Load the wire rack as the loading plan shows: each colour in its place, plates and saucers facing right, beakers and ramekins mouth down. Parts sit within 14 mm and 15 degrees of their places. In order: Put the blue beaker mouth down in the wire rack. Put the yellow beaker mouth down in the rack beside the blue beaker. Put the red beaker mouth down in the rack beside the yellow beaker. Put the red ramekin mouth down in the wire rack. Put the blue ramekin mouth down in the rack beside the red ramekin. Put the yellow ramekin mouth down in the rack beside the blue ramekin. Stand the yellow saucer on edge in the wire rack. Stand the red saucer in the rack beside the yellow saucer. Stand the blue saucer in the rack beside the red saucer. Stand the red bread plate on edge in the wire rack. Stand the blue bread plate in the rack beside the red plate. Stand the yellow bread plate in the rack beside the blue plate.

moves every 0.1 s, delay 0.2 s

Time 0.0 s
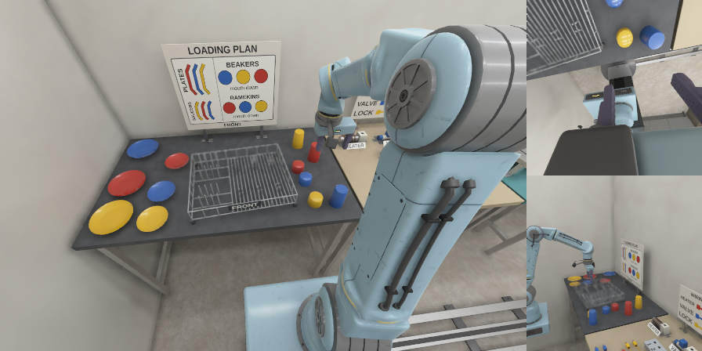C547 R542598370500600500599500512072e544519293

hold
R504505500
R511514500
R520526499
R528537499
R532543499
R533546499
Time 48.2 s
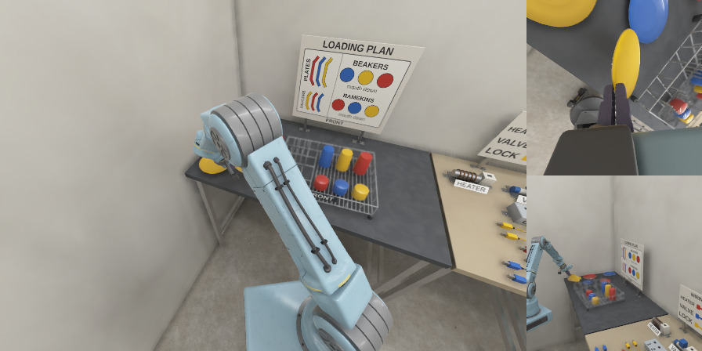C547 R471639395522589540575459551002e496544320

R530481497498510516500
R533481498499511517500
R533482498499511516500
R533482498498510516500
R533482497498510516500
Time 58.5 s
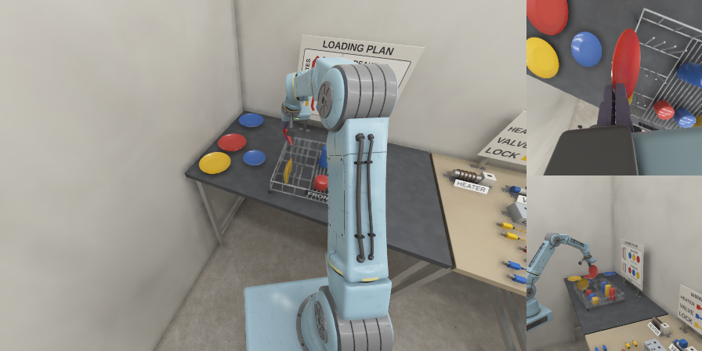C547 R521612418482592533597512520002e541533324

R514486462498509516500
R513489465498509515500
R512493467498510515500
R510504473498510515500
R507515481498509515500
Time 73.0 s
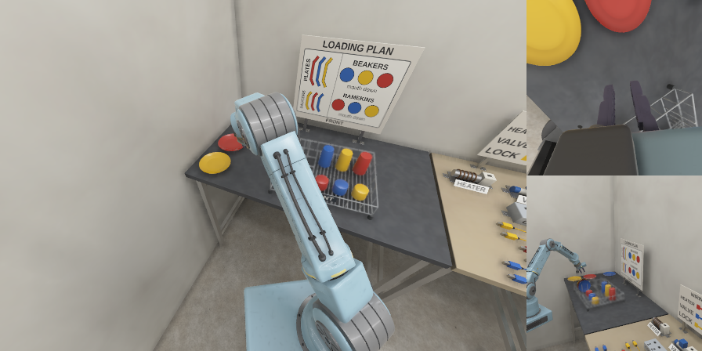C547 R475639428492587549547459578021e498557335

R472513518506486489500
R476516517506487489500
R482522512506487489500
R489528508505487489500
R495529506504489491500
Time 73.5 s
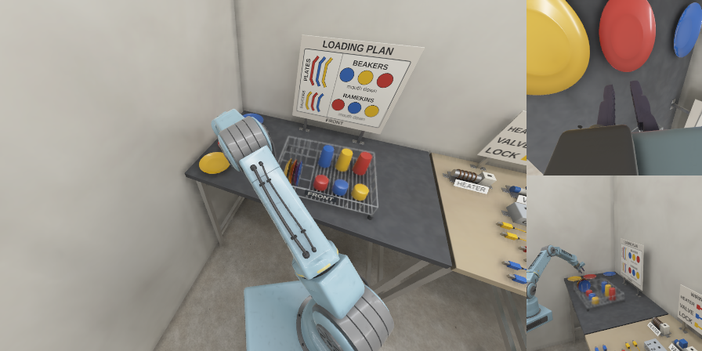C547 R460647438496582557515444581021e488573340

R498526506503492494500
R500515504
R501506502
hold
hold
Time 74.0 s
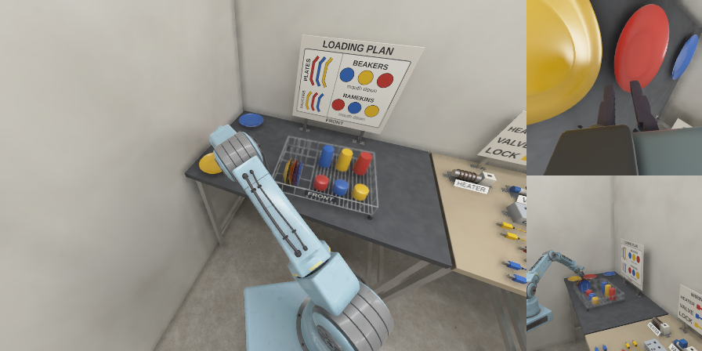C547 R457659441497579561497439579021e485581342

hold
hold
R500504504
R500509507501500500500
R500514510
R500513510
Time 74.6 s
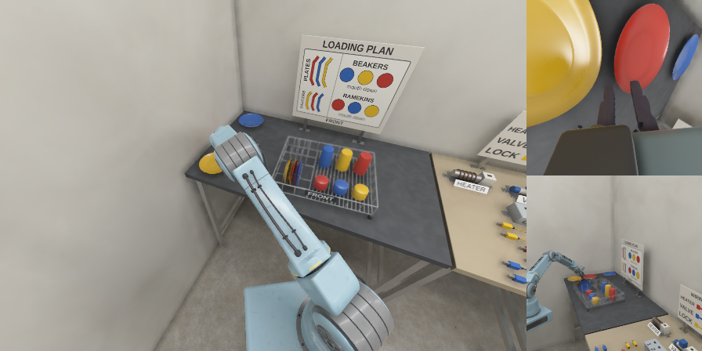C547 R458660442497579561497439579021e485584344

R500511510
R500508508500500500479
R500504505
R500502502
hold
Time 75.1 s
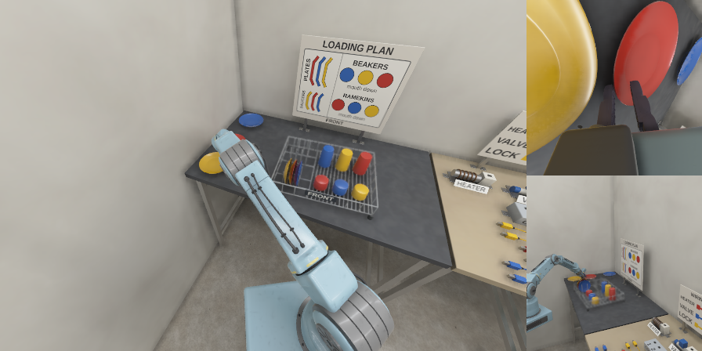C547 R458666446497579562497438579017e486591347

hold
hold
hold
hold
R499491502
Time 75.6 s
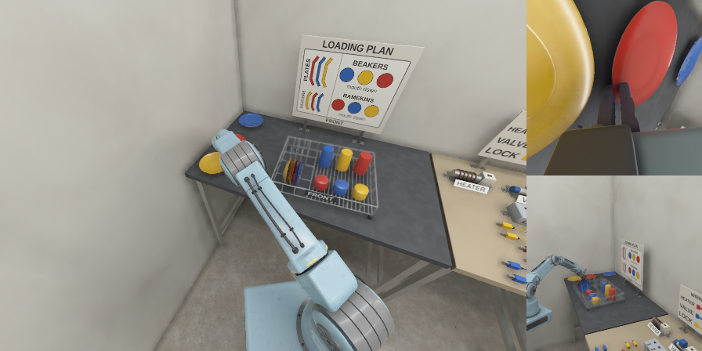C547 R458666447497578563497437578007e486591347

R499479505
R500469507500500501500
R500467507500502503500
R500467505499505508500
R500474503499508513500
